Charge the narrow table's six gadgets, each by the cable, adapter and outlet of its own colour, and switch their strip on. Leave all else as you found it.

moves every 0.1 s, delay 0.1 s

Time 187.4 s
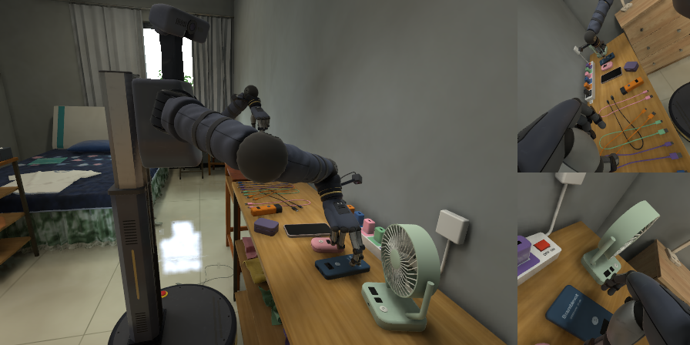C516 R559595402500600499530499405081t515499624i524595625m506595625r490540566l479539559e502525367 L501541563500600500452500588028t515483624i515424625m507457574r490460566l479461560e437543610

R500512500501500500500e502501502
R499522501501501500500
R500524501
R500520500
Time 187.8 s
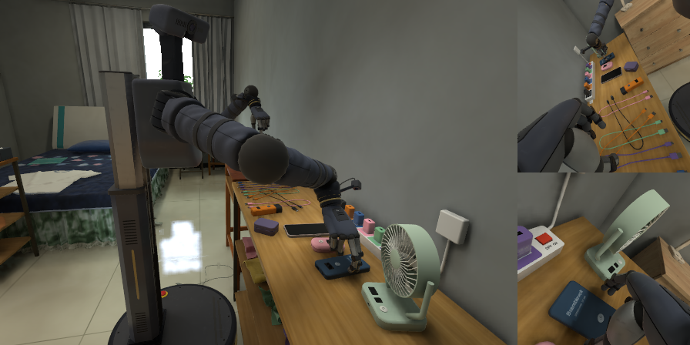C516 R559602402500600499529499404081t515499624i524595625m506595625r490540566l479539559e503527369 L501541563500600500452500588028t515483624i515424625m507457574r490460566l479461560e437543610

R500511500
hold
R499500500
hold
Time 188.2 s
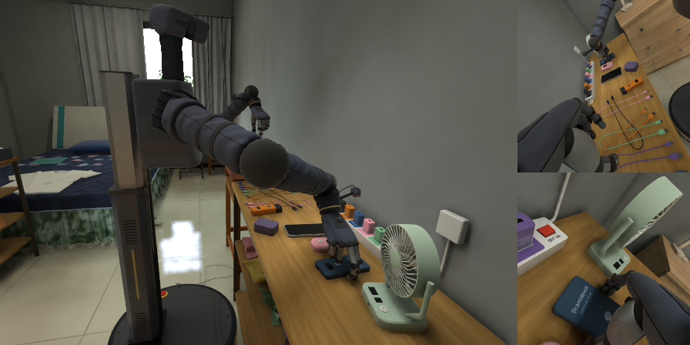C516 R559605402500600499529499404081t515499624i524595625m506595625r490540566l479539559e503529370 L501541563500600500452500588028t515483624i515424625m507457574r490460566l479461560e437543610

Rt500505500i500495500m500496500
Ri500494500m500495500
Rt500505500i500494500m500495500
Rt500505500i500494500m500495500
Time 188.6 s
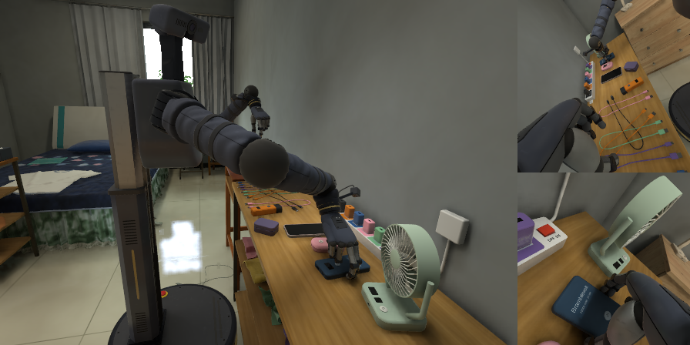C516 R559605402500600499529499404071t515503624i524589625m506590625r490540566l479539559e503529369 L501541563500600500452500588028t515483624i515424625m507457574r490460566l479461560e437543610

Rt500505500i500494500m500495500
Rt500505500i500494500m500495500
Rt499500500i500499500m500495500
Rt500506500i500497500m500498499
Rt501519499i499491500m500493499r500500498l500501498
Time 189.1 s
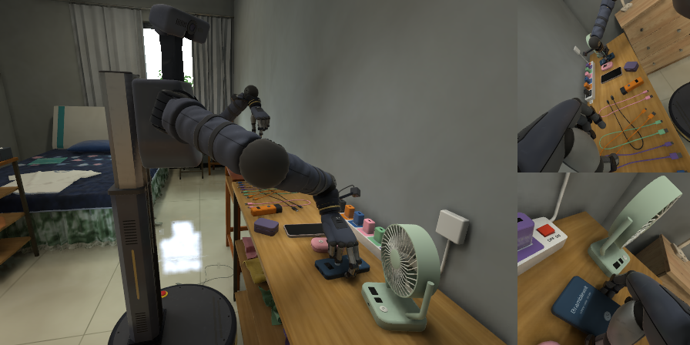C516 R559605402500600499529499404065t515505624i524586625m506585625r490540566l479539559e503529369 L501541563500600500452500588028t515483624i515424625m507457574r490460566l479461560e437543610

Rt502532496i499485499m500488498r500500497l501500497
Rt502534495i499484499m500485498
Rt502534494i499482498m499483497r500500497l501500498
Rr500500497l500500498
Rl500500498
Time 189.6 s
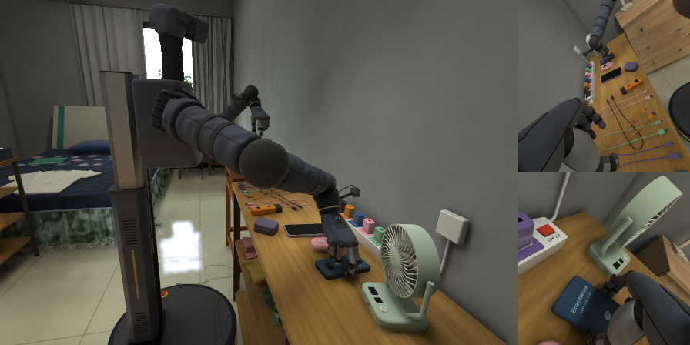C516 R559605402500600499529499404062t515508624i524585625m507585625r490540563l479539556e503529369 L501541563500600500452500588028t515483624i515424625m507457574r490460566l479461560e437543610

R500499500r500500497l500500498
R500495500
R500489500r500501497l500501498
R500482500
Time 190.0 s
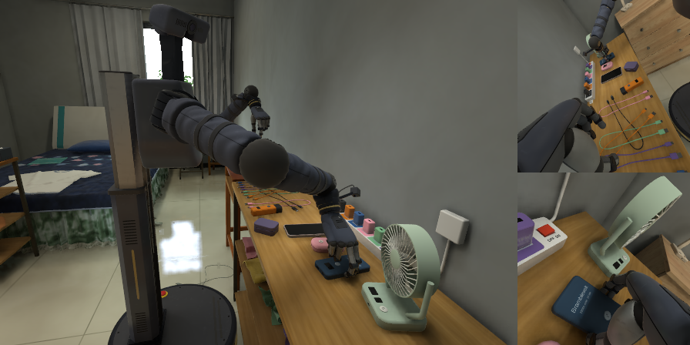C516 R559605402500600499529499404062t515508624i524585625m506585625r490540560l479539554e503528369 L501541563500600500452500588028t515483624i515424625m507457574r490460566l479461560e437543610

R500479500
R500485500r499501498l500501498
R500494500
hold
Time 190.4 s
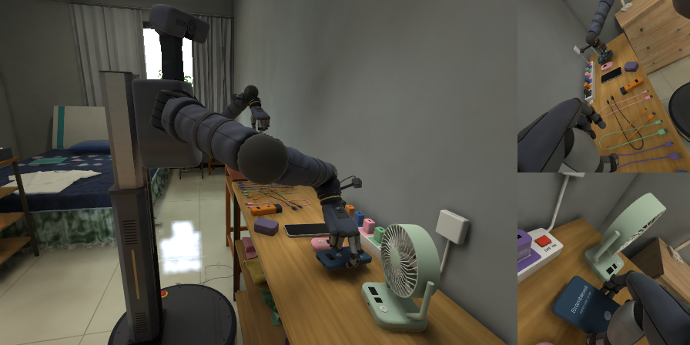C516 R559598402500600499529499404062t515508624i524585625m506585625r490541557l478541552e502526368 L501541563500600500452500588028t515483624i515424625m507457574r490460566l479461560e437543610

hold
R499492507500494500500r500502499l500501500
R498484514501487500500
R498479518501483500500
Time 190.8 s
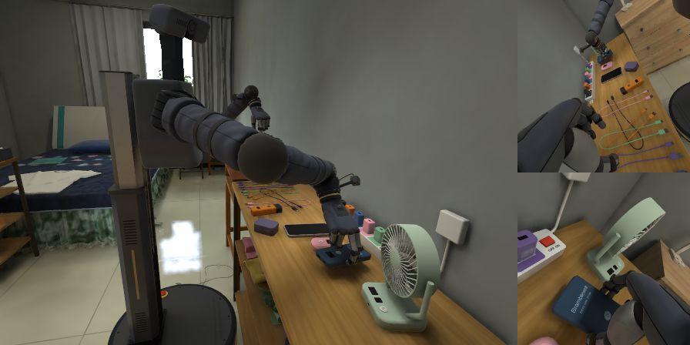C516 R559596404500600500535500406062t515508624i524585625m506585625r490543556l478542551e502526368 L501541563500600500452500588028t515483624i515424625m507457574r490460566l479461560e437543610

R498478519500481500500e498490496
R498481518500480500500e498488496
R498485515500480500500
R498490512500480500500
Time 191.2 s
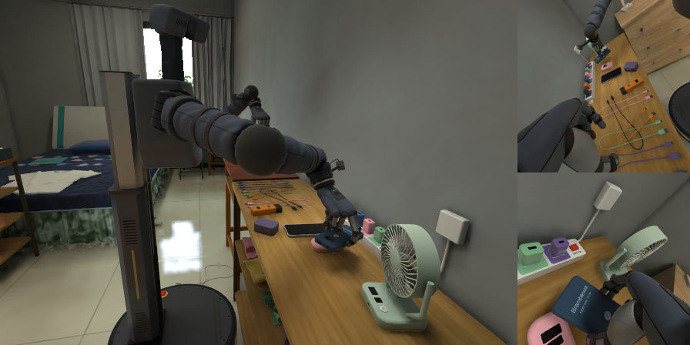C516 R558588412500600500560500420062t515508624i524585625m506585625r490543556l478542551e501522366 L501541563500600500452500588028t515483624i515424625m507457574r490460566l479461560e437543610

R498494509500480500500
R499497507501481500500
R499498507501481500500
R498498506500480500500
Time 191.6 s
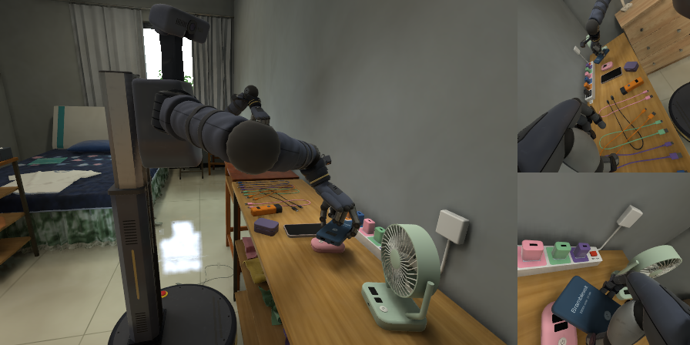C516 R558586416500600500580500440062t515508624i524585625m506585625r490543556l478542551e498520363 L501541563500600500452500588028t515483624i515424625m507457574r490460566l479461560e437543610

R498498506500480500500
R498498506500480499500
R499498506500480499500
R499498507500480500500
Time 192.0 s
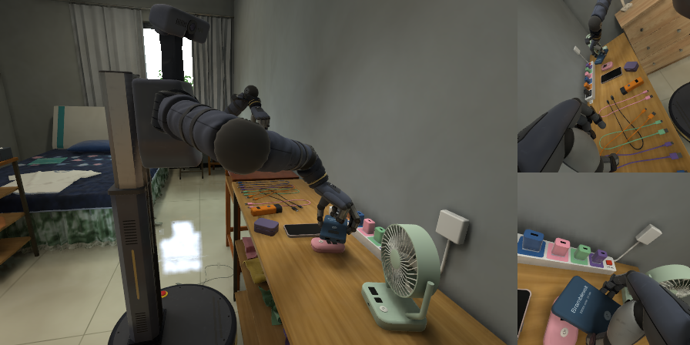C516 R557585418500600500594500467062t515508624i524585625m506585625r490543556l478542551e493519359 L501541563500600500452500588028t515483624i515424625m507457574r490460566l479461560e437543610

R499497507501481500500
R498497507501481500500
R498497506500480500500
R499498506500480500500e493494495
